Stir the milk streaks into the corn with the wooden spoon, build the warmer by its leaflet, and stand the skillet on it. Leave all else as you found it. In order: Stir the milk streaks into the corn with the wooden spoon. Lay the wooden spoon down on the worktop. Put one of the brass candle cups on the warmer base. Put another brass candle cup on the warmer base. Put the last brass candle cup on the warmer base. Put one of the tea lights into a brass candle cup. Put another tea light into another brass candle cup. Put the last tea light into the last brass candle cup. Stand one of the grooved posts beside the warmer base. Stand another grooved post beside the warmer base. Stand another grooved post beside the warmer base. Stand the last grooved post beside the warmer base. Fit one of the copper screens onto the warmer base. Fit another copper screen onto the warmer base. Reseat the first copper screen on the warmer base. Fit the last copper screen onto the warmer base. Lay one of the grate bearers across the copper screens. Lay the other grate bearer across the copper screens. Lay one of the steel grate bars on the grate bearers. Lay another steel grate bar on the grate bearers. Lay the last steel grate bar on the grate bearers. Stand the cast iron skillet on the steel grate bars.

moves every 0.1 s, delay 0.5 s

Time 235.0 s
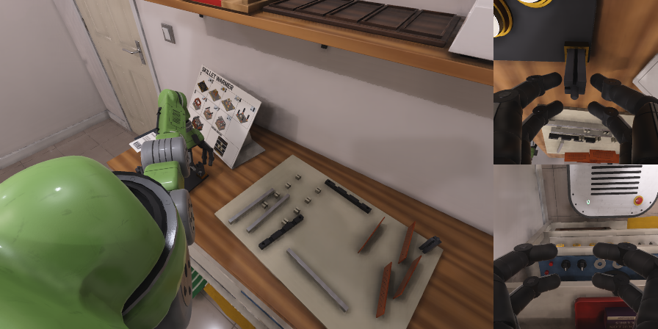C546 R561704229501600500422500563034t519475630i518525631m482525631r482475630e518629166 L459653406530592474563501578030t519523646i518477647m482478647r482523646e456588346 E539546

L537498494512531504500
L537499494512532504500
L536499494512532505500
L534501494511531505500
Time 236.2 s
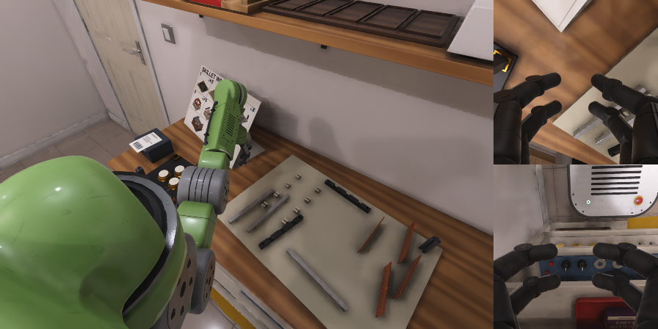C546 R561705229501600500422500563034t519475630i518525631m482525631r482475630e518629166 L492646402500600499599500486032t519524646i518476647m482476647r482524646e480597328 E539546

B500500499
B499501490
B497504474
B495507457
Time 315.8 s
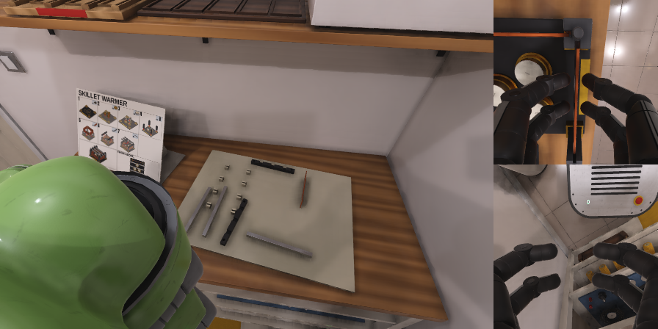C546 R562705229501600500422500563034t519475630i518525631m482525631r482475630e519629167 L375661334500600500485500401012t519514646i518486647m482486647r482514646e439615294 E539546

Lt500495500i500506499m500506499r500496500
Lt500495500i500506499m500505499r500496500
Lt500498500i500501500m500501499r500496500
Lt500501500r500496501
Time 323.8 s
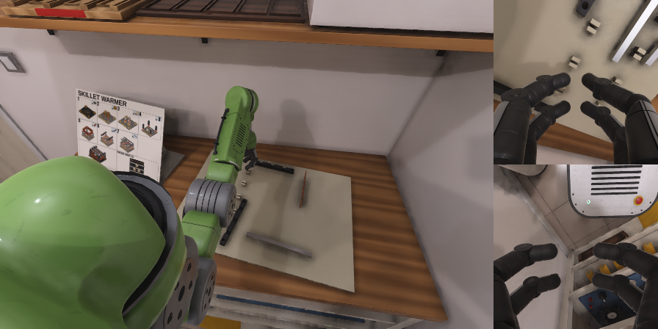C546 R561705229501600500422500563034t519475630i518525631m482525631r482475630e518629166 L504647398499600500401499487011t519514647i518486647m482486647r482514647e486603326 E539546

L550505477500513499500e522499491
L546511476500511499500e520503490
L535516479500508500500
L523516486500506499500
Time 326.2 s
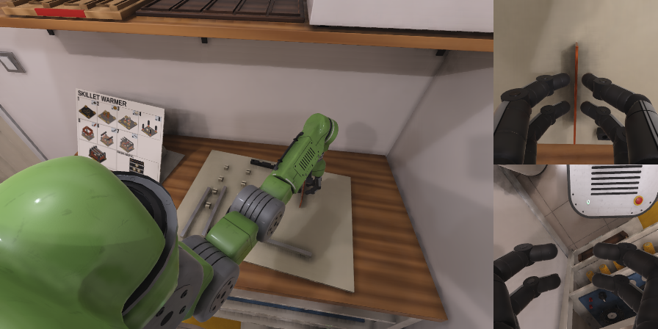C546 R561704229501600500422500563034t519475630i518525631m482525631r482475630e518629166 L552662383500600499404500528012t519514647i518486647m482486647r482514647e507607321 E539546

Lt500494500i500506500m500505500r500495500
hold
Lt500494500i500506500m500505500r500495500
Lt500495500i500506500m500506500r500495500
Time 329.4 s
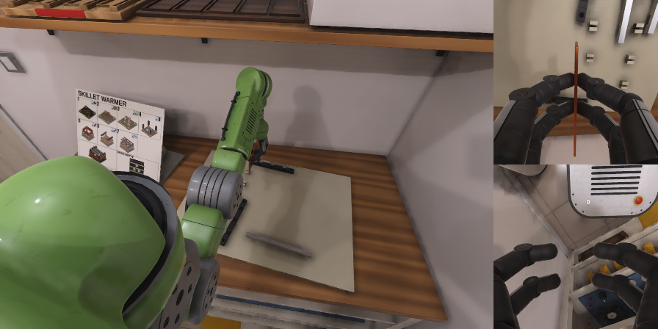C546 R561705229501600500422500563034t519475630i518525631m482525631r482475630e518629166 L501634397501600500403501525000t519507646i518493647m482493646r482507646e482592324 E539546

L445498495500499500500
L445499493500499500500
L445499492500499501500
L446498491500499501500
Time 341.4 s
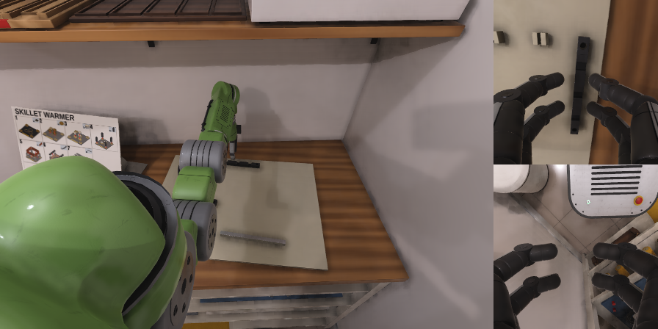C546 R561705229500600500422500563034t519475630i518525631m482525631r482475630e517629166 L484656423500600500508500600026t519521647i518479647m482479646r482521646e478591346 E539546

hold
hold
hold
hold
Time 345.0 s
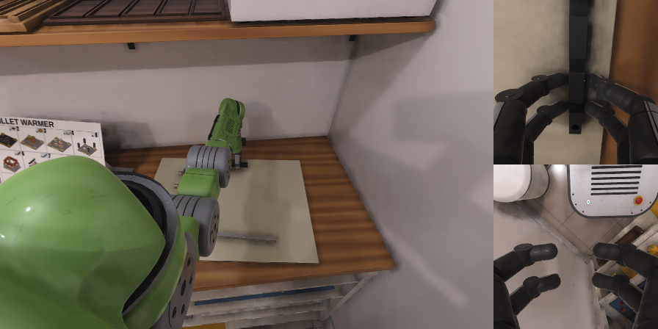C546 R561705229501600500422500563034t519475630i518525631m482525631r482475630e518629166 L488671422500600500507500600017t519516647i518483647m482484646r482518646e480596346 E539546

Lt500481492i500525488m500525489r500478489
Lt500475489i500533482m500533483r500469483
Lm500531483
Lt500477488
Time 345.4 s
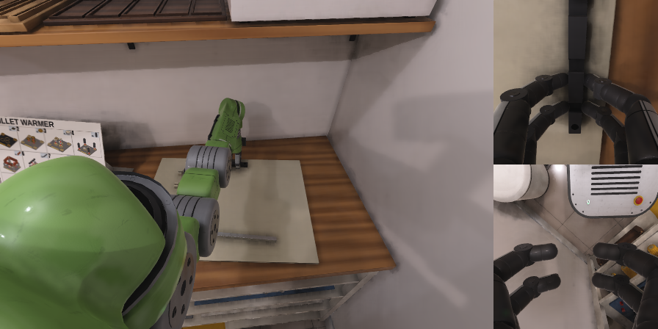C546 R561705229501600500422500563034t519475630i518525631m482525631r482475630e518629166 L488670422500600500507500600014t519515647i518485647m482485647r482515647e480596346 E539546

L500495498r500471484
L500490498
L500483500
L500480499
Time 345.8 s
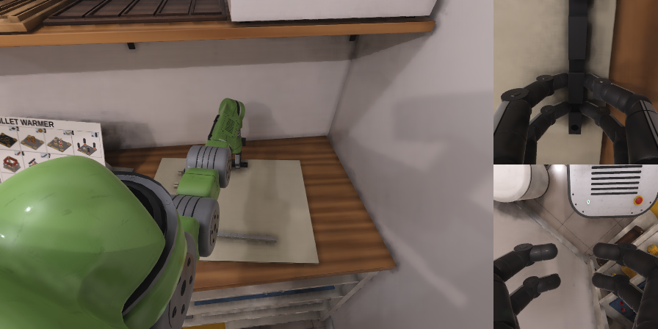C546 R561705229501600500422500563034t519475630i518525631m482525631r482475630e518629166 L488671422500600500507500600010t519513646i518487646m482488646r482513646e480596346 E539546

L500485498
hold
hold
hold
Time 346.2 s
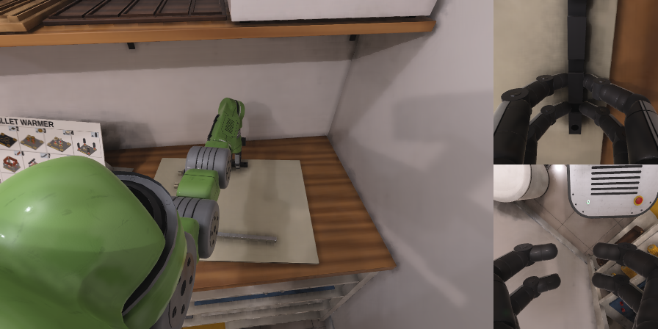C546 R561705229501600500422500563034t519475630i518525631m482525631r482475630e518629166 L488669422500600500507500600010t519512646i518487646m482488646r482512646e480596345 E539546

L494484495500497501500
L487469489500494501500
L478462481500491500500
L469463475500488500500
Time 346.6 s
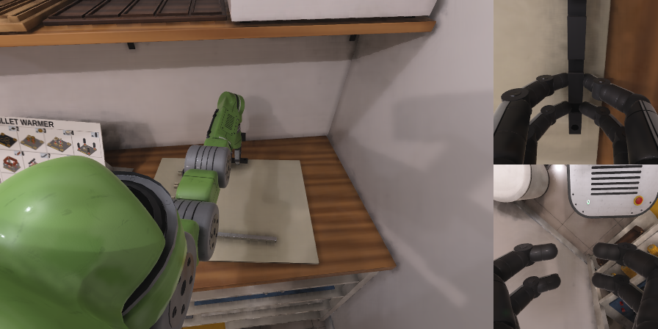C546 R561705229501600500422500563034t519475630i518525631m482525631r482475630e518629166 L488664422500600500507500600010t519512646i518487646m482488646r482512646e480595345 E539546

L462468471499485500500
L459476469499484500500
L457487468499483501500
L456494467498482501500
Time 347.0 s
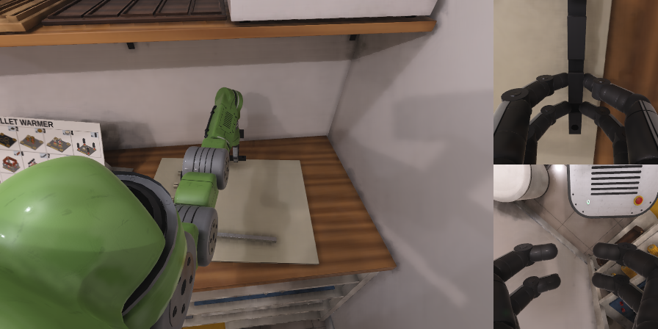C546 R561705229501600500422500563034t519475630i518525631m482525631r482475630e518629165 L484657419500600500501500600010t519512646i518487646m482488646r482512646e477596340 E539546

L455498466498481501500
L455498465499481500500
Re500500500 L455499465499482500500e484502475
L454498465499482501500
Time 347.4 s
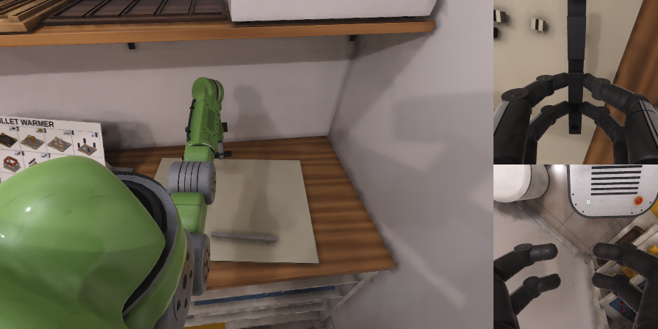C546 R561705229501600500422500563034t519475630i518525631m482525631r482475630e518629166 L468645408501600502479499598010t519512646i518487646m482488646r482512646e469598330 E539546

L454499465498482501500
L455499466498482500500
L455499466499481500500
L455498466499481501500
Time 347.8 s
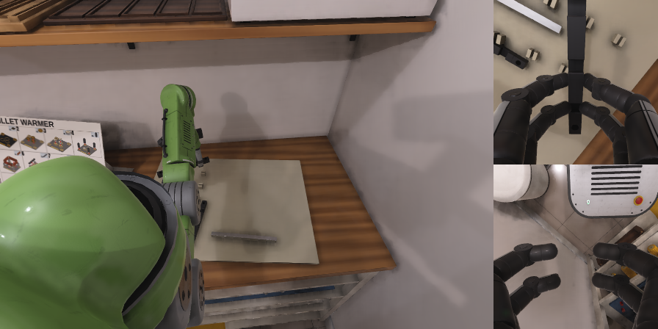C546 R561705229501600500422500563034t519475630i518525631m482525631r482475630e518629166 L449644394501600501453499588010t519512646i518487646m482488646r482512646e462601318 E539546

L455498466499481501500
L455499466499482501500
L455499466499482501500
L455499466499482501500i500532481m500530484
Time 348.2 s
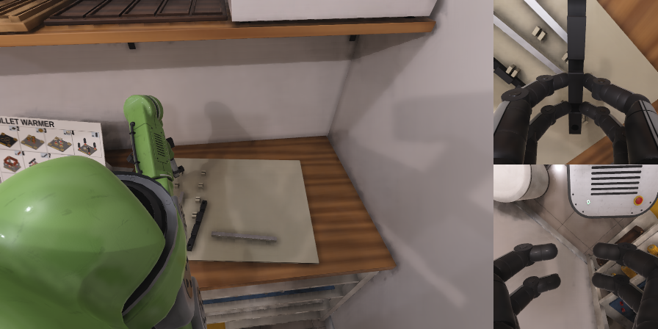C546 R561705229501600500422500563034t519475630i518525631m482525631r482475630e519629166 L430644380501600501432500573010t519512646i518487646m482488646r482512646e456603309 E539546

L456498466499482500500
L456498467499482500500
L456498467499481501500
L456498467499482501500
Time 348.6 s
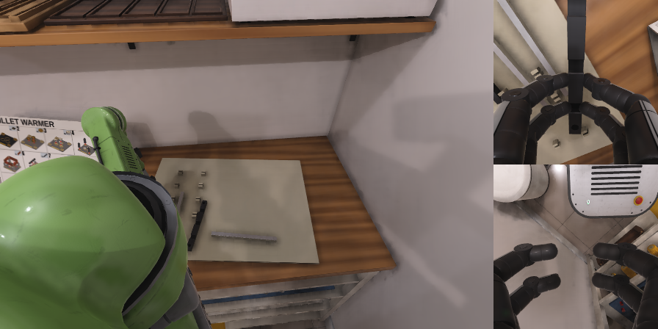C546 R561705229501600500422500563034t519475630i518525631m482525631r482475630e519629166 L410644366500600501414500552010t519512646i518487646m482488646r482512646e450604303 E539546

L456498467500482501500
L458499468500482501500
L463501472499485501500
L471503477499488501500
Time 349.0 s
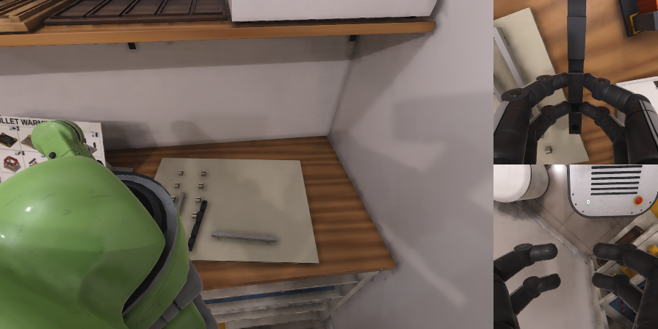C546 R561705229501600500422500563034t519475630i518525631m482525631r482475630e519629166 L391644351501600500404501526010t519512646i518487646m482488646r482512646e442604299 E539546

L483508486500492501500
L493510494
L500506499
L502501500499500501500
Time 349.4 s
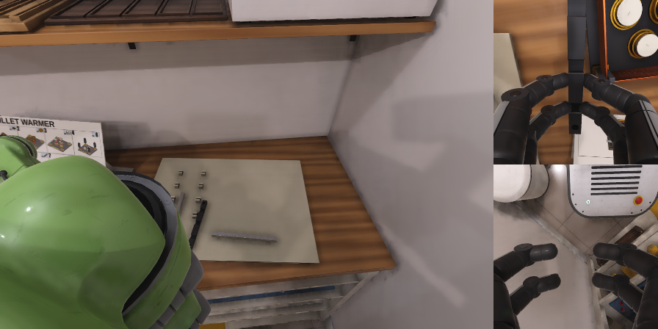C546 R562705229501600500422500563034t519475630i518525631m482525631r482475630e519629167 L372645338501600500400501499010t519512646i518487646m482488646r482512646e433603297 E539546

hold
hold
hold
hold
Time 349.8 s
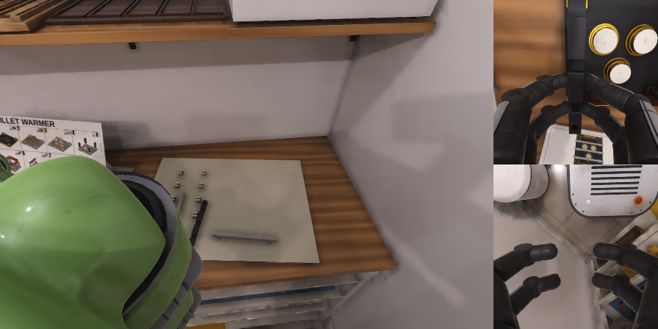C546 R562705229501600500422500563034t519475630i518525631m482525631r482475630e519629167 L365649332500600501400500490010t519512646i518487646m482488646r482512646e430606296 E539546

hold
L502498500
hold
Lt500478489m500529485r500471483
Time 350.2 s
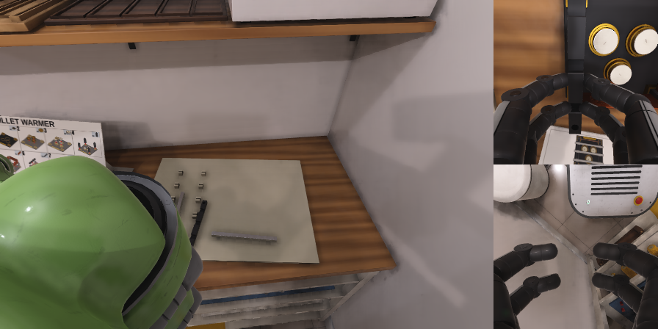C546 R562705229501600500422500563034t519475630i518525631m482525631r482475630e519629167 L365649332500600500400500490010t519512646i518487646m482488646r482512646e430606296 E539546

hold
L501499500
L501500501
L501502501500500499500
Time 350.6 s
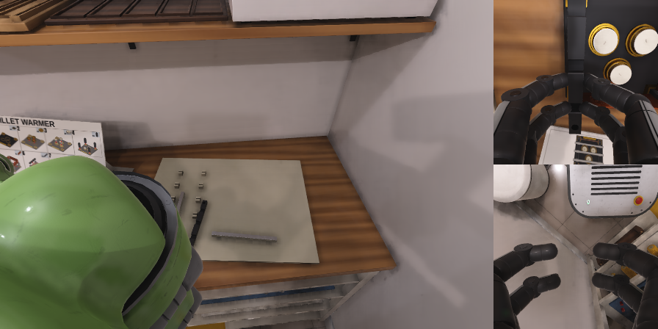C546 R562705229501600500422500563034t519475630i518525631m482525631r482475630e519629167 L365649333500600500400500490010t519512646i518487646m482488646r482512646e430606296 E539546

L501504501
L500504500
L501503500
L501504499
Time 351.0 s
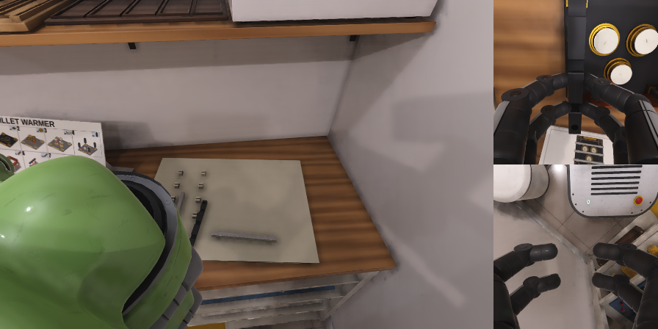C546 R562705229501600500422500563034t519475630i518525631m482525631r482475630e519629167 L365649333500600500400500490010t518512646i518487646m482487646r482512645e430606296 E539546

L502505500
L501505500
L501503500
hold
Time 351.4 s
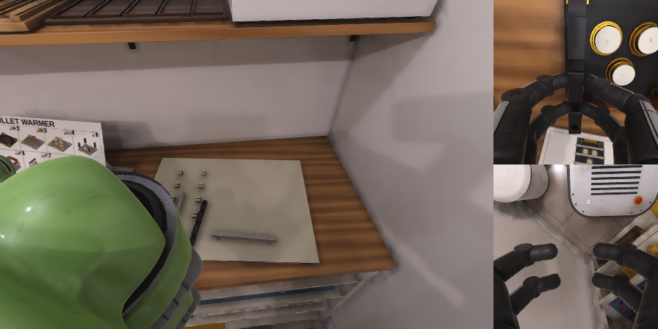C546 R562705229501600500422500563034t519475630i518525631m482525631r482475630e519629167 L365651333501600500400501490010t518512646i518487646m482487646r482512645e430607296 E539546

hold
L501501500t500488495i500518492m500516494r500484493
Lt500499500i500501500m500501500r500499500
Lt500501500i500499500m500499500r500501500
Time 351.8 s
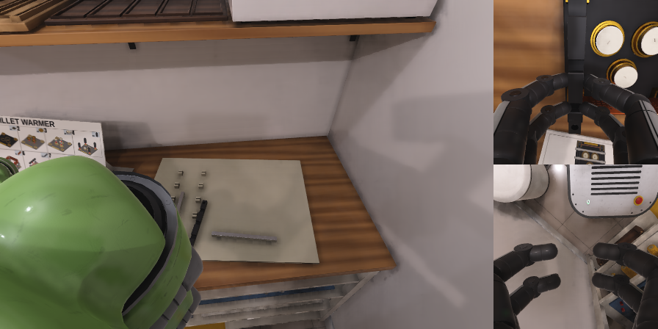C546 R562705229501600500422500563034t519475630i518525631m482525631r482475630e519629167 L365654333501600500401501490010t518512646i518487646m482487646r482512645e430609296 E539546

Lt500502500i500499500m500499500r500501500
Lt500502499i500499499m500499499r500501499
Lt500502500i500498500m500498500r500502500
Lt500504500i500496500m500496500r500505500
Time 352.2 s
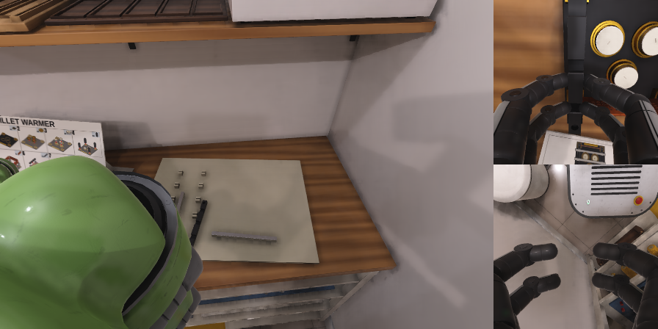C546 R561705229501600500422500563034t519475630i518525631m482525631r482475630e519629167 L365654333501600500401501490010t518513646i518486647m482487646r482513646e430609296 E539546

Lm500495500r500506501
Lm500497500r500503501
Lt500501500
hold
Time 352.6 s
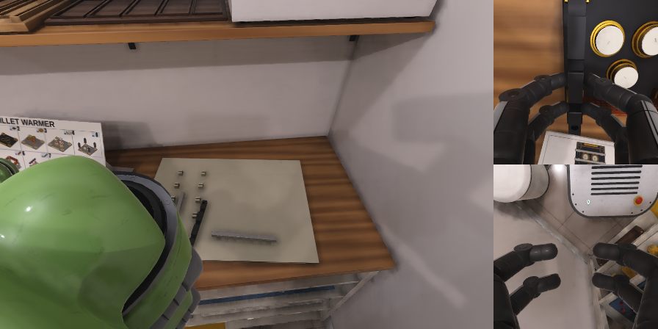C546 R561705229501600500422500563034t519475630i518525631m482525631r482475630e519629167 L365654333501600500400501490015t518515646i518484647m482484646r482515646e430609296 E539546

hold
L502486501t500502500i500499500m500499500r500501500
L503474504
L506471515500501500500
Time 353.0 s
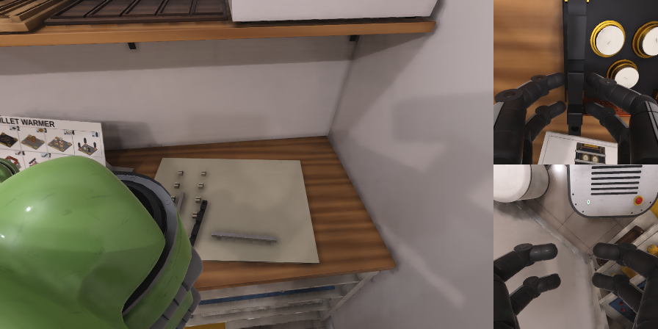C546 R562705229501600500422500563034t519475630i518525631m482525631r482475630e519629167 L365654333501600500400501490022t518519647i518480647m482480646r482520647e430609296 E539546

L511477527500502500500r500501500
L516486539500502500500e500487519
L521494546500503500500e502492523
L525498547500503500500e505496523
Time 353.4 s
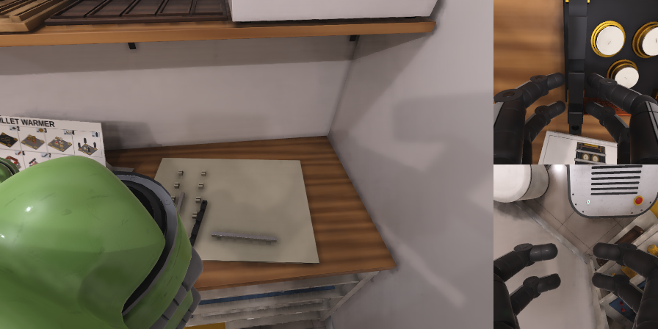C546 R562705229501600500422500563034t519475630i518525631m482525631r482475630e519629167 L365650334500600500400500490024t518520647i518480647m482480646r482520647e430606297 E539546

L528499546500503500500
L532499544500503500500
L535499541501503500500
L538499537501503500500
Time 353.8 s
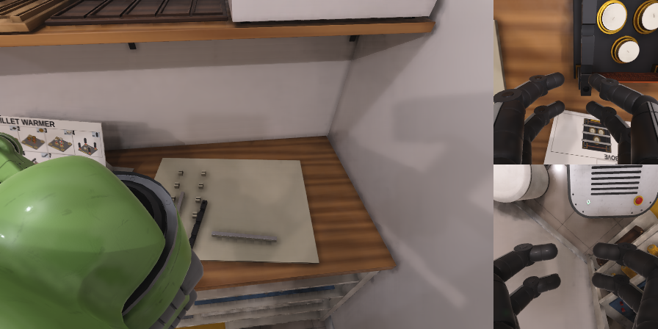C546 R562705229501600500422500563034t519475630i518525631m482525631r482475630e519629167 L370643347501600500400501493026t518521647i518479647m482479646r482521647e430601305 E539546

L540499534501503500500
L543499531501503500500
L545499528
L548499524500502500500
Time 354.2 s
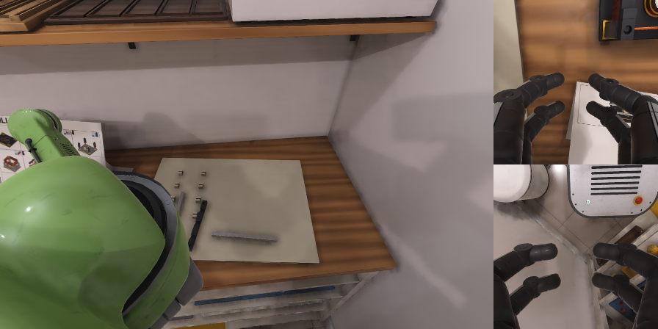C546 R562705229501600500422500563034t519475630i518525631m482525631r482475630e519629166 L382642367501600499400501497026t518521647i518479647m482479646r482521647e434600314 E539546

L550499520500503500500
L552499515501504500500
Re501500500 L553499510501503499500e524499498
L553499505500503499500e524499495
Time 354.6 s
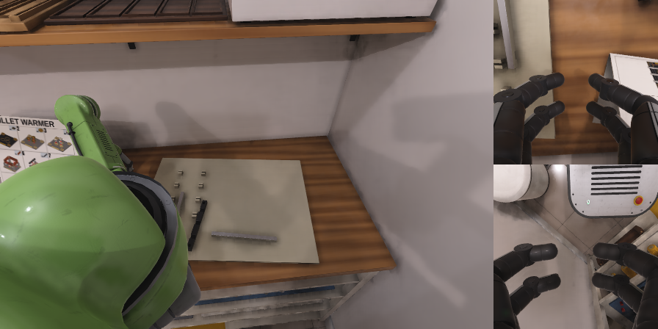C546 R562705229501600500422500563034t519475630i518525631m482525631r482475630e519629166 L400642382500600499400500502026t518521647i518479647m482479646r482521647e442601321 E539546

Re501500500 L554499501500503500500e524499493
L553499497500503500500e524500491
Re500499500 L553500493500503499500e522498487
Re500501500 L552500489500503499500e521498484
